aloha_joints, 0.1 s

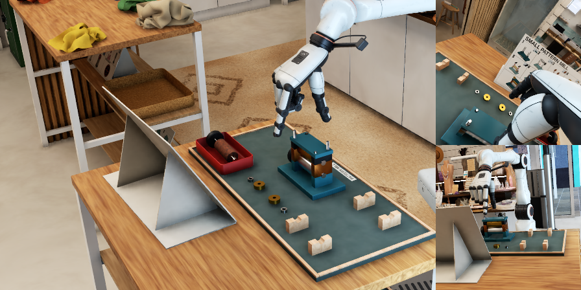R joints -5 -7 97 -4 63 -34, 590 108 183, 0 5 -100, 95 32 2, 86, tips 21 -8 176, 22 137 180, 9 62 105, -14 57 94, -31 56 84. Torso joints 334. Camera 970 1722 994, -9 -88 -46, -99 14 -8
[-0.080, -0.113, 1.691, -0.068, 1.092, -0.597, 0.63, 0.021, -0.008, 0.176, 0.022, 0.137, 0.180, 0.009, 0.062, 0.105, -0.014, 0.057, 0.094, -0.031, 0.056, 0.084, 0.334]

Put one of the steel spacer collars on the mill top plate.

[-0.052, 0.005, 1.564, -0.068, 1.110, -0.635, 0.55, 0.021, 0.000, 0.177, 0.022, 0.131, 0.178, 0.009, 0.062, 0.105, -0.014, 0.057, 0.094, -0.030, 0.056, 0.084, 0.334]
